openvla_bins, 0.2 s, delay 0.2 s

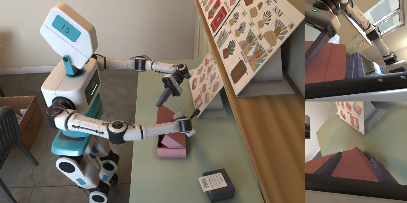R 172 114 1508, 10 2 99, 61 79 -8, 96. L 34 15 1428, -52 73 -45, -53 -69 -49, 0. Base. Camera 1171, -6 -78 -62

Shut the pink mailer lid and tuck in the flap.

126 137 135 128 128 128 191 114 147 145 125 150 100 0 128 128 128
